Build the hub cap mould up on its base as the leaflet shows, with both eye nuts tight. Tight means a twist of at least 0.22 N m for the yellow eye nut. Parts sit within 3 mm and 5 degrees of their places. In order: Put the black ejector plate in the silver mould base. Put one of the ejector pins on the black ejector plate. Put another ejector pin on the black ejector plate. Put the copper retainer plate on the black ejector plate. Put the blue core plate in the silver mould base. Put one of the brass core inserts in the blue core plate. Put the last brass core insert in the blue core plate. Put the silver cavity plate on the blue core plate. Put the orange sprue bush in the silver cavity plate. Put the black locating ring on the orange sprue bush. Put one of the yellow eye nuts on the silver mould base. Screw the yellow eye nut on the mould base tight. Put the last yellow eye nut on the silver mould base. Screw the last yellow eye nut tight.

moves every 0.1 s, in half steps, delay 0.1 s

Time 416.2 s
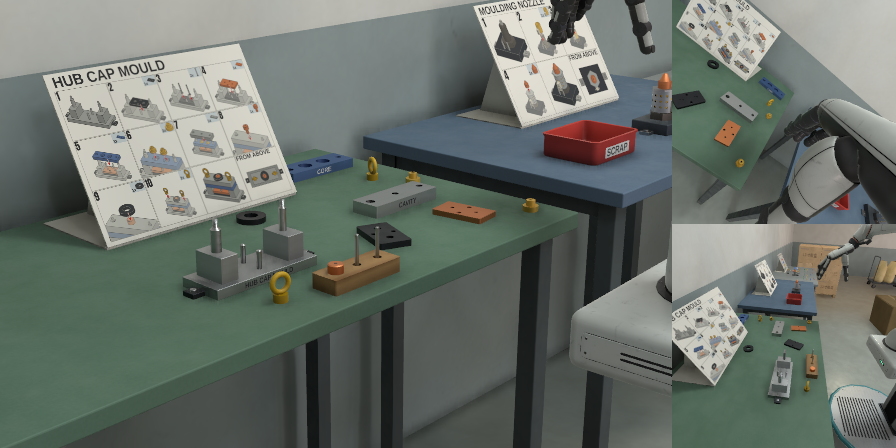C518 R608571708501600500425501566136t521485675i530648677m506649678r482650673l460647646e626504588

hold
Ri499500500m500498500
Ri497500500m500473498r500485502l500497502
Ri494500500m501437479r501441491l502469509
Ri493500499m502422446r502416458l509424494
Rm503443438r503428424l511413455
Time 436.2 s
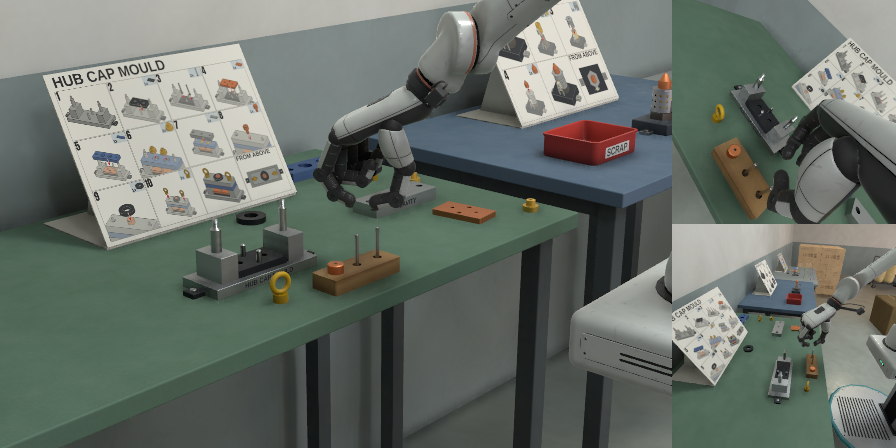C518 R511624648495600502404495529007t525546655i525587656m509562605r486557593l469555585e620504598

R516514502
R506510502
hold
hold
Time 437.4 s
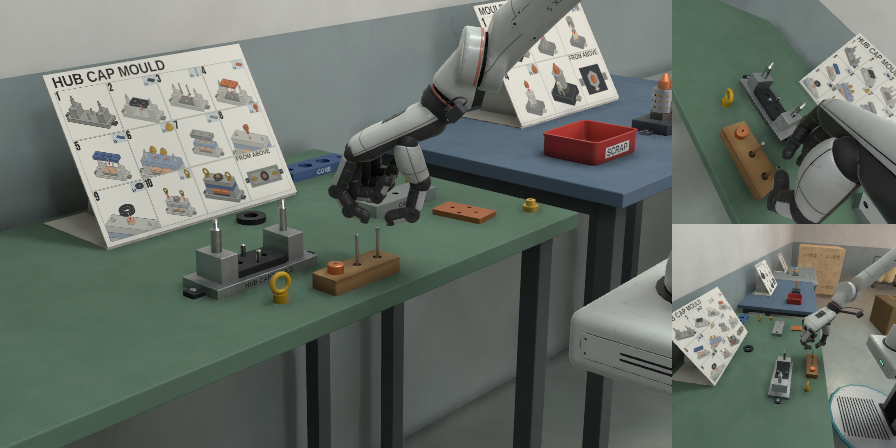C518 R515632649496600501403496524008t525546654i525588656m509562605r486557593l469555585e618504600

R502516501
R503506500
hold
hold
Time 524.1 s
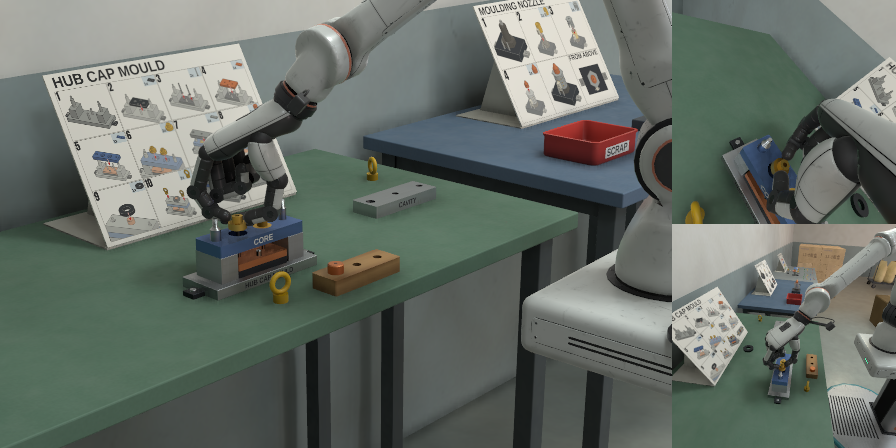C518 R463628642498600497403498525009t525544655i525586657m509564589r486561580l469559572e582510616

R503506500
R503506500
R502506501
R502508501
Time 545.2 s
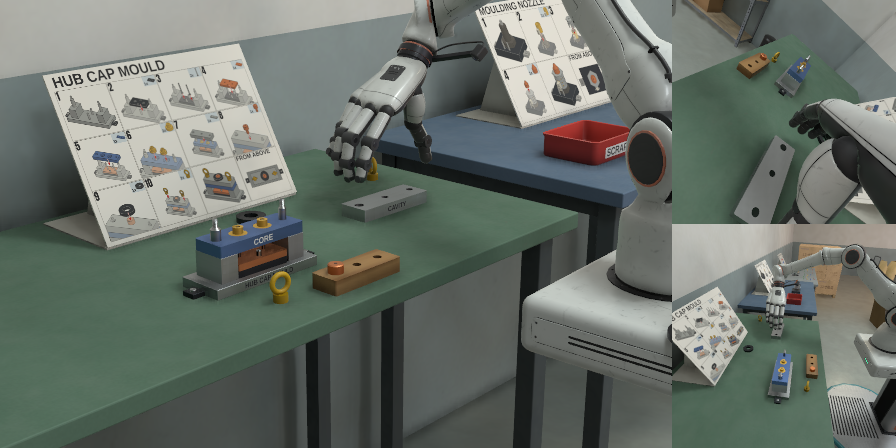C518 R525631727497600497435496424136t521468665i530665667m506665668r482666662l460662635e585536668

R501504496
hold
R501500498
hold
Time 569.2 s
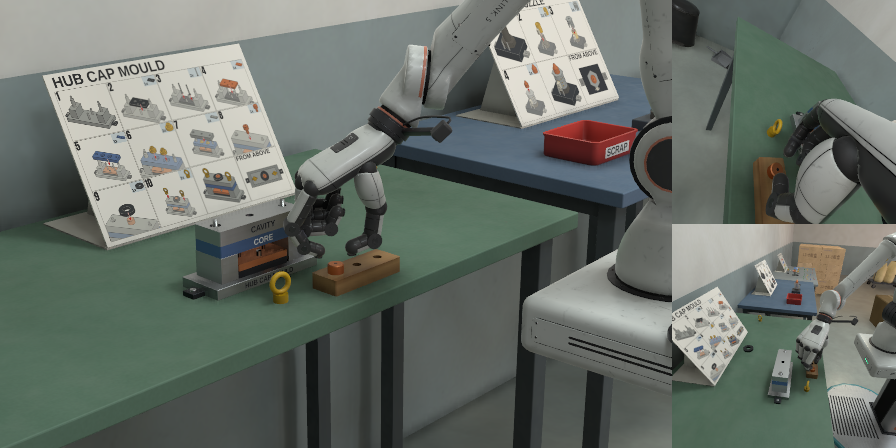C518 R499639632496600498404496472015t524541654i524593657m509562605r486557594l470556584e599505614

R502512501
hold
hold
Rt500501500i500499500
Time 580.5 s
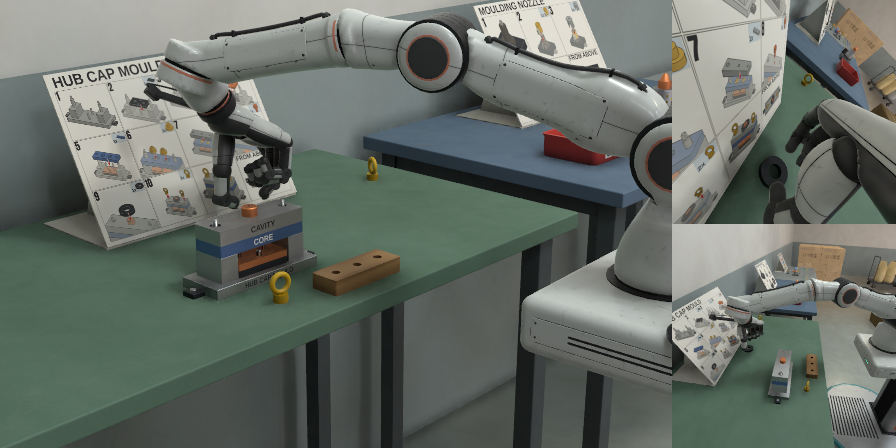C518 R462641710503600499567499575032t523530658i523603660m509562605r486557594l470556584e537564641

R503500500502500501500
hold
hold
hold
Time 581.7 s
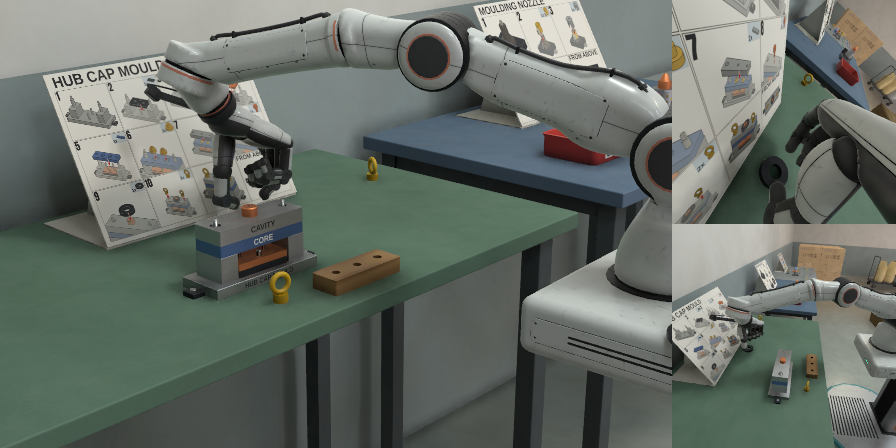C518 R462641711502600500567498575032t523530658i523603660m509562605r486557594l470556584e537564641

R500506503
R502508504
R503510502500502500500
R503510500
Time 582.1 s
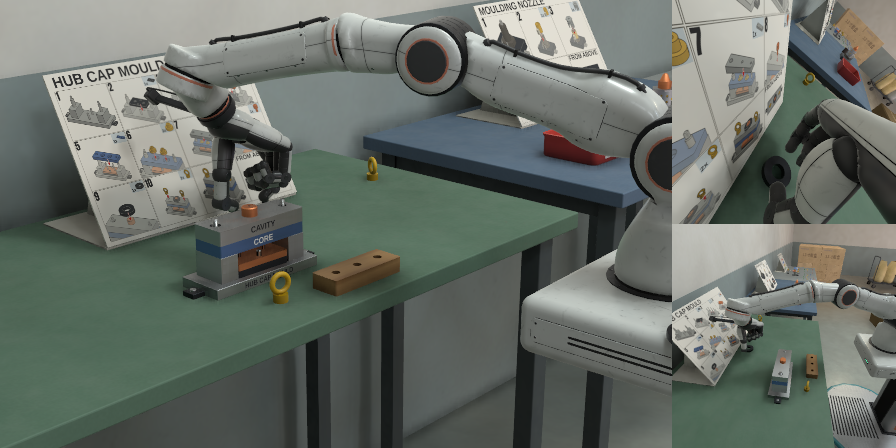C518 R462643711502600500567498574032t523530658i523603660m509562605r486557594l470556584e536565641

R503510500
R503508500
R503508500
R503508500
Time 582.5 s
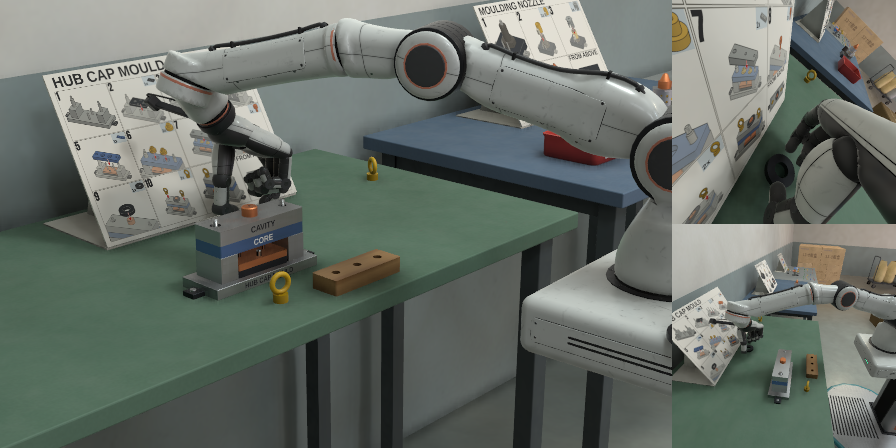C518 R462646711503600500567498574032t523530658i523603660m509562605r486557594l470556584e536567641

R503508500
R503510500
R503510500
R503508500
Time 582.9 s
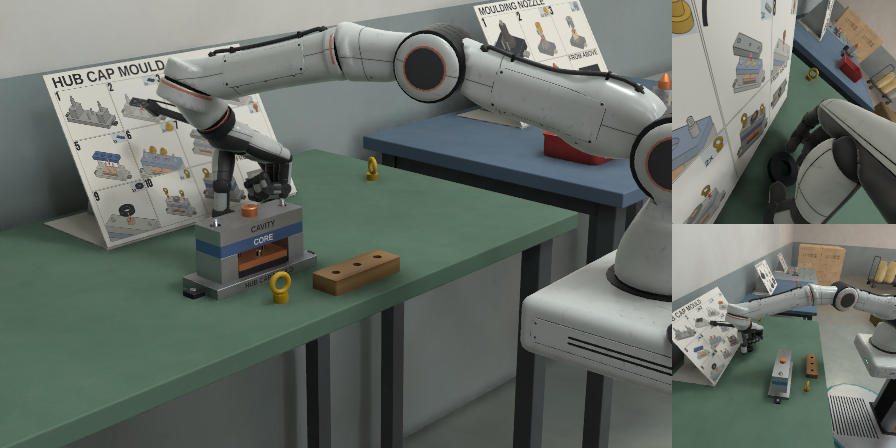C518 R462648711503600500567498574032t523530658i523603660m509562605r486557594l470556584e536568641

R503504500
R503498500t499500500
hold
Ri500500501
Rt501500501
hold
Rt501500500
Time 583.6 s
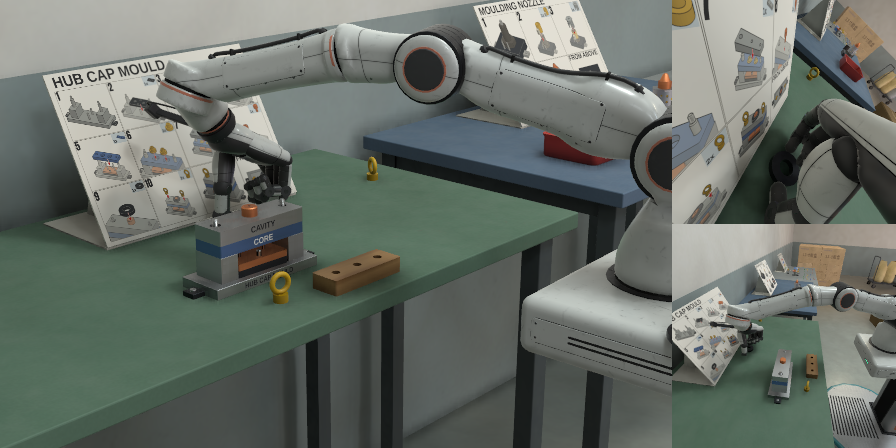C518 R462648711503600500567498574031t522530658i523603660m509562605r486557594l470556584e536568641

Rt501502496i501498496
R503502500t501505496i501495496
R503504500
Rt500500501i500501501
Rt500503501i501496499m500500499r500500498l500500499
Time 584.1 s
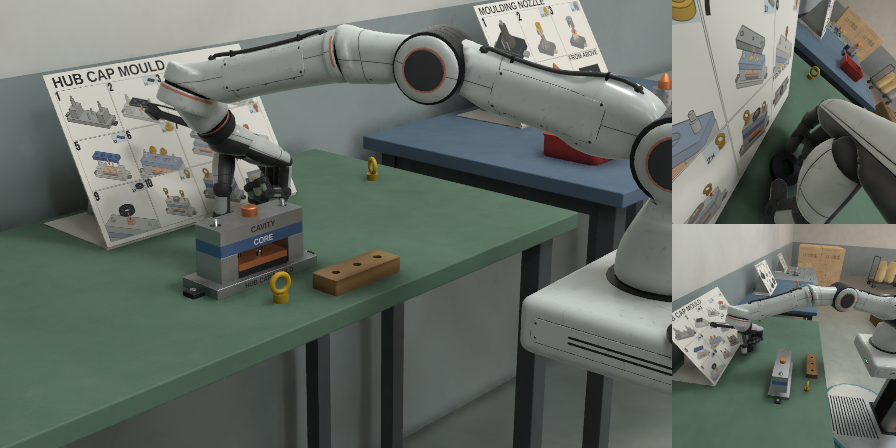C518 R462649711503600500567498574027t523533655i523600657m509562605r486557594l470556584e535568641

Rt501510499i502489497m500500496r500500496l501500496
Rt501517496i503483494m500499495r500500496
Ri502485494m500500495r500500496l501501496
Rt501516493i502484493m500500495r500500496l501501496
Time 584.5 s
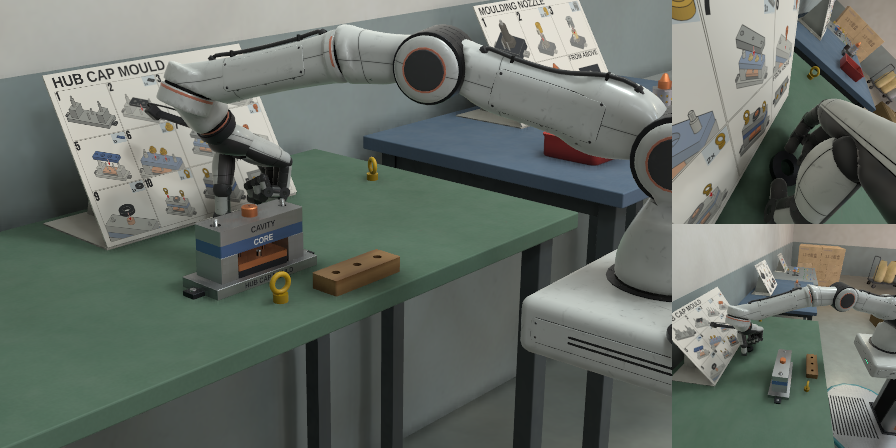C518 R462649711503600500567498574025t523534656i524599657m509561601r486557590l470556581e535568641

Rm500500496r500500496
R503496500m500500496r500501496l500501497
R503494500i503484494m500500496r500501496l500501497
R503488500
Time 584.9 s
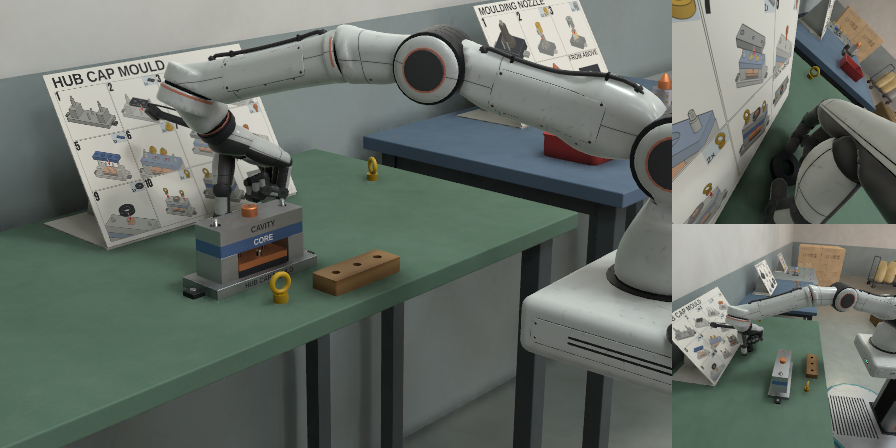C518 R462649711503600500567498574026t523534655i523599656m509562596r486557585l470557577e535568641

R503484500m500500496r499501496l500501497
R503480500
R504476501m500501497r499501497l500501498
R504472501
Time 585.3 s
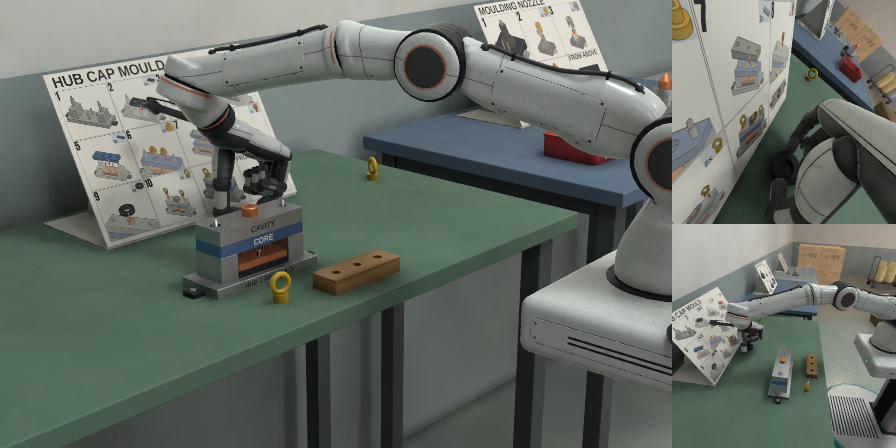C518 R462646711502600500567498574026t523534655i524599657m509562591r486558581l469558573e536567641

R504470501m500502498r500502499l500501499
R503472500
R503480500
Rt502516494r499502499
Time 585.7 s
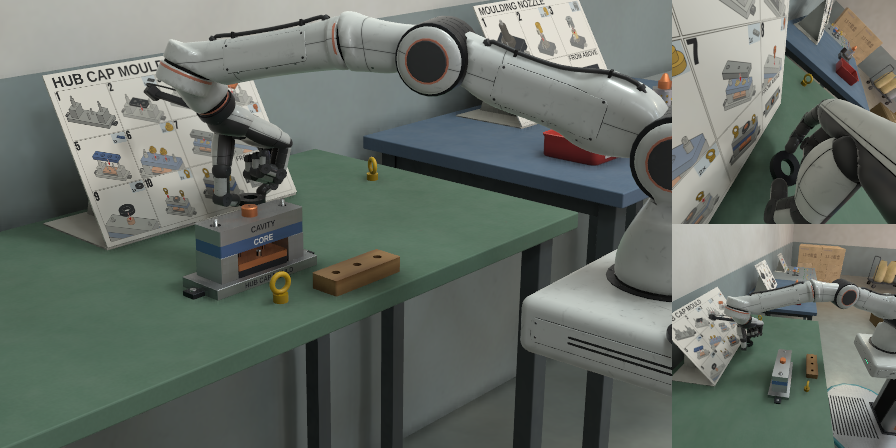C518 R462641711502600500567498574027t523534655i524599657m509564589r486560580l469560572e536565641

hold
hold
R504488495500496500500
R504478485500490500500
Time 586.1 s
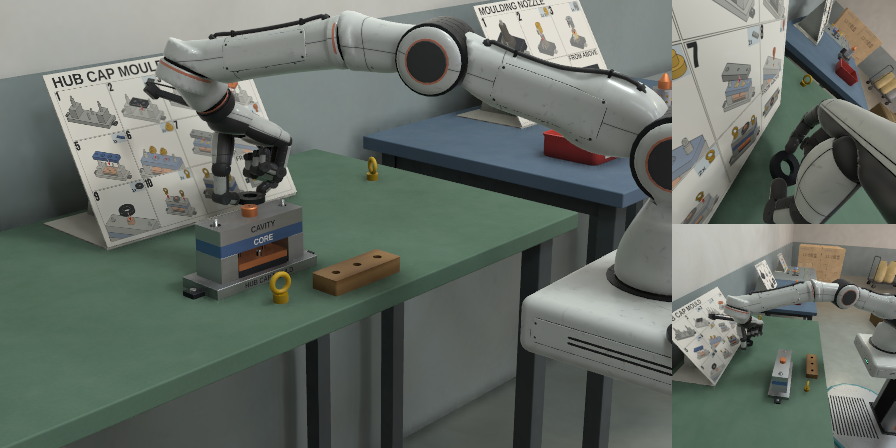C518 R462640711503600500567498574027t524534655i524599657m509564589r485561579l469560572e536565641

R504468465500482500500
R506468446500478500500
R507464432500470500500
R507466422500462500500
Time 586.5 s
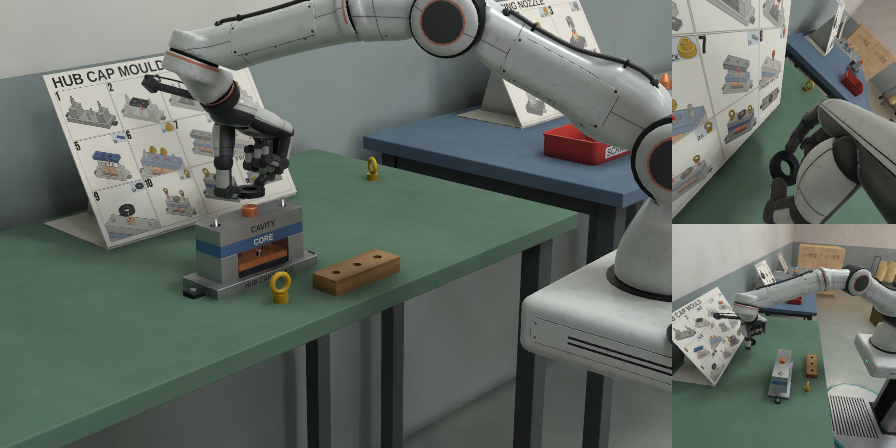C518 R463634702503600500555498583027t524534655i524599657m509564589r485561579l469560572e541551636

R509464416500456503500
R509466413500452503500
R508466415500450500500
R508468415500450500500
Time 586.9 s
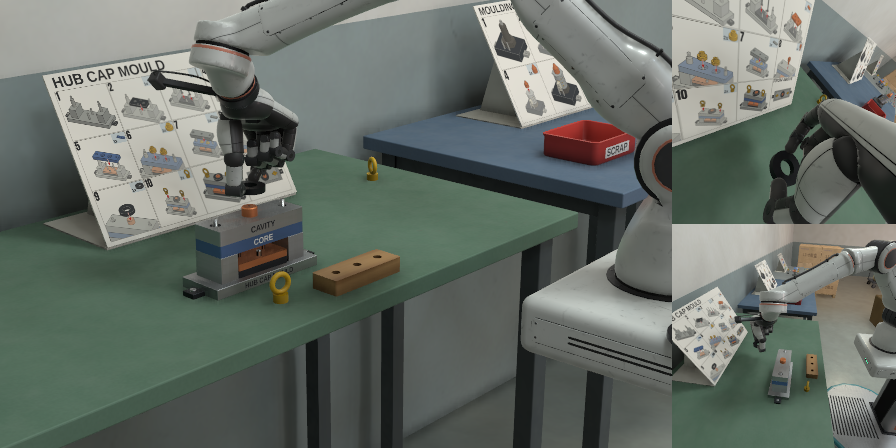C518 R464628684501600502523498597027t524534655i524599657m509564589r485561579l469560572e553530624

R508468415499450502500
R508468415499450502500
R507468412499450502500
R508470405499450502500
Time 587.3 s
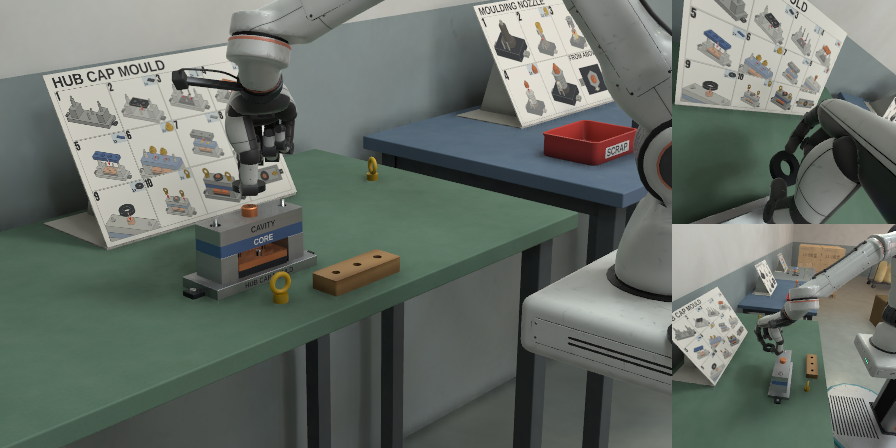C518 R465621665500600503483497599027t524534655i524599657m509564589r485561579l469560572e567517615

R510474406497454500500
R509488421497464500500
R507502442497474500500
R505512471497486500500
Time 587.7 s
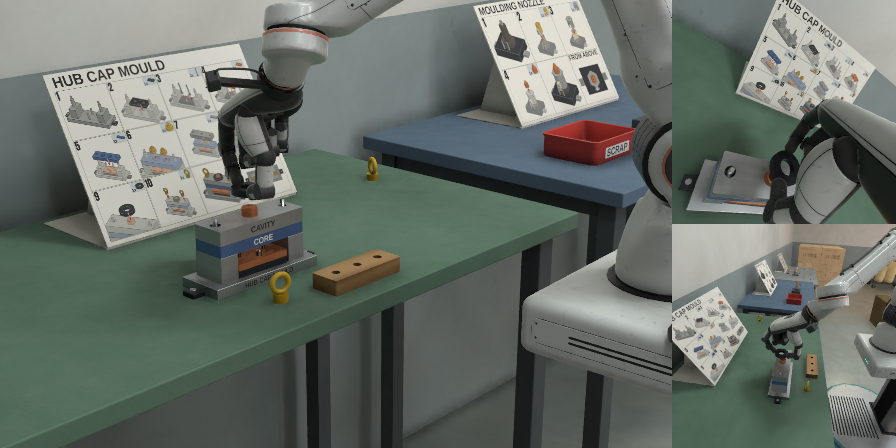C518 R467618645499600503453497588027t524534655i524599657m509564589r485561579l469560572e580510609

R503514492497492500500
R502510501
hold
R502496501
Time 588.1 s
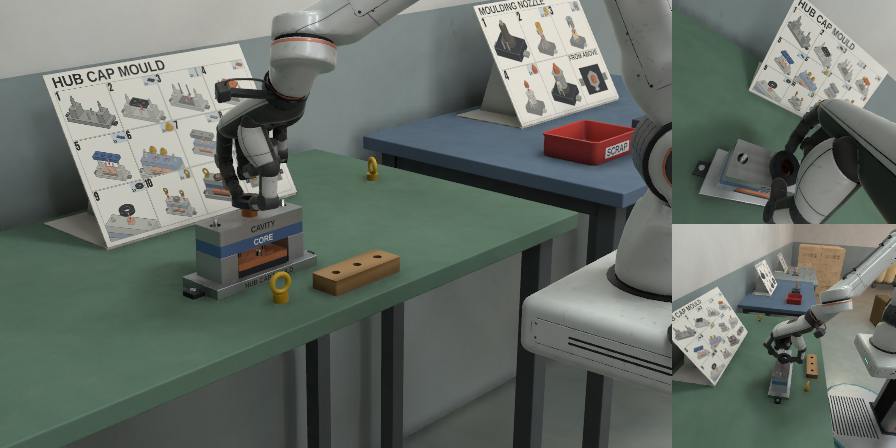C518 R467621643499600502448498585027t524534655i524599657m509564589r485561579l469560572e581510609

hold
hold
hold
R502498501
hold
R502498501
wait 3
R503498502502500501500
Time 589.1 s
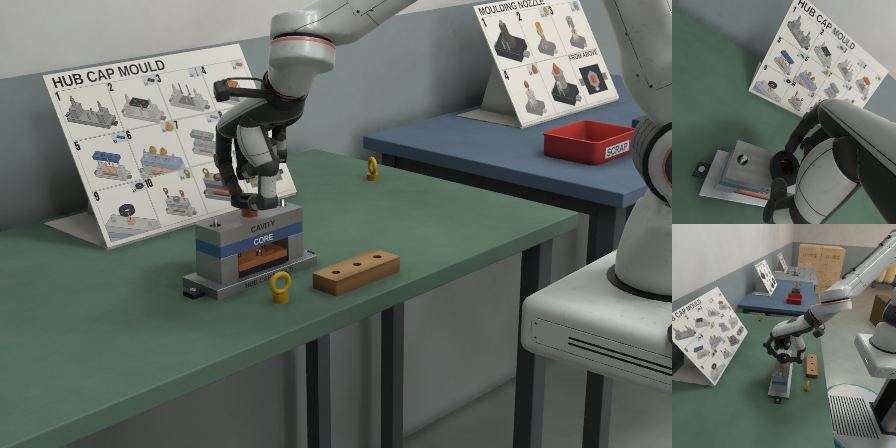C518 R467621643499600501448498586027t524534655i524599657m509564589r485561579l469560572e581510609

hold
R503500502502502501500
R504502505
R504502505
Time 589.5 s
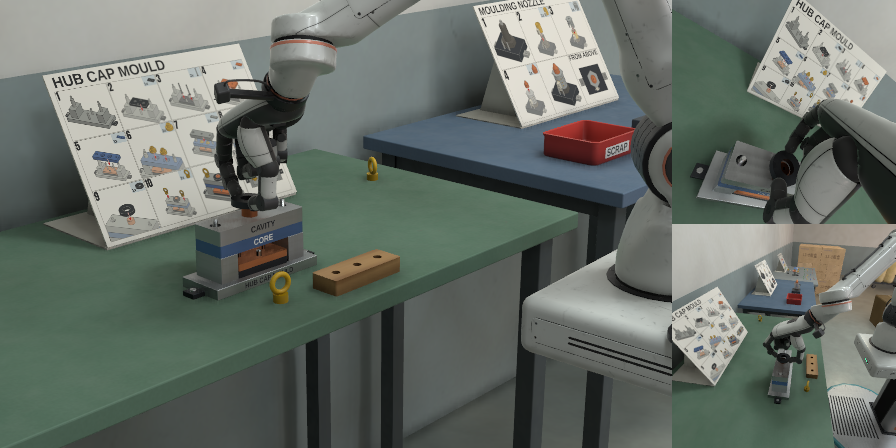C518 R467621644499600502449497586027t524534655i524599657m509564589r485561579l469560572e581510609

R504502505
R503504502
R503506500
R501506498
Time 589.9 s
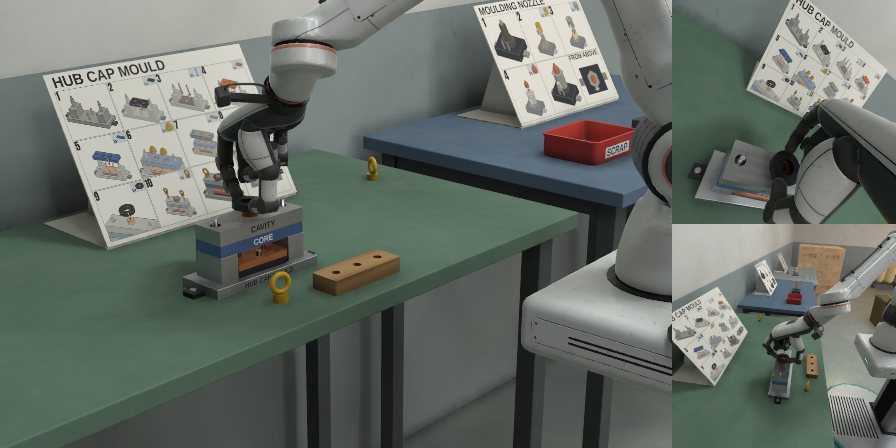C518 R467623645499600502449497586027t524534655i524599657m509564589r485561579l469560572e580510609

R503506500
R503506500
R503504500
R503506500
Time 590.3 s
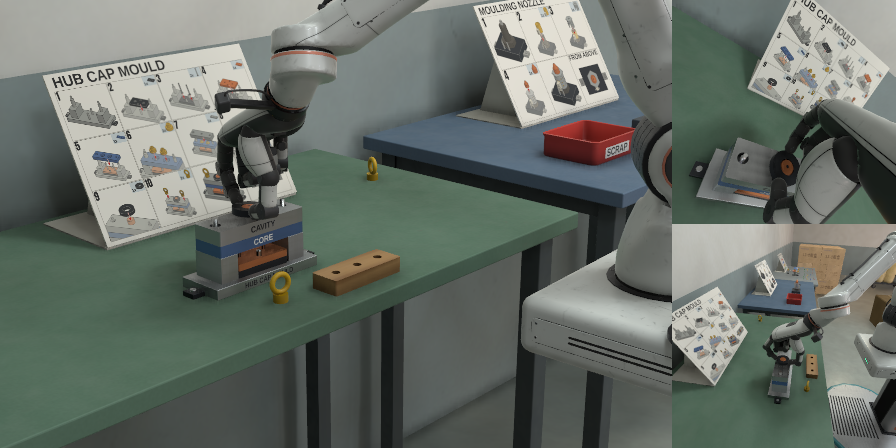C518 R467625644499600502449497586027t524534655i524599657m509564589r485561579l469560572e579510609

R504506501
R504504501
R503498500
hold
hold
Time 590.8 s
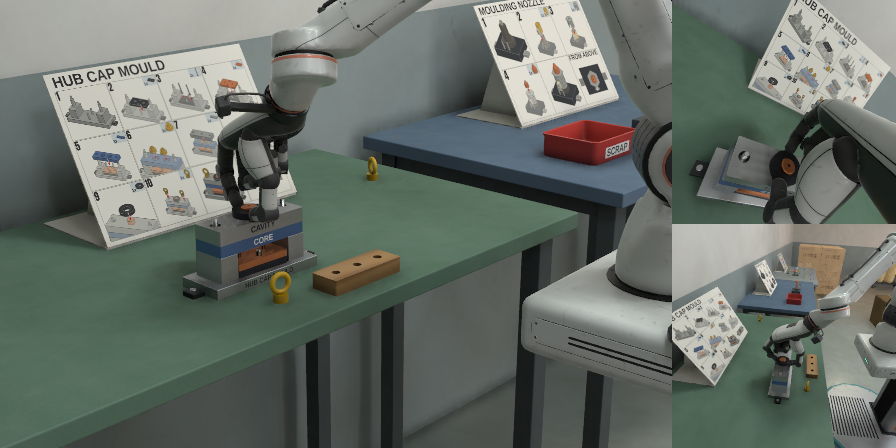C518 R467625644499600503449497586027t524534655i524599656m509564589r485561579l469560572e579511609

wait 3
Rt500512496i501489496
Rt500503499i500497499
Rt500499500i500501500
Rt500498500
Rt500498500i500502501
Rt499497502i499502503
Rt500495506i499502505m500499503r500499502l500499502
Rt502495507i498504507m500499508r500498506l501498505
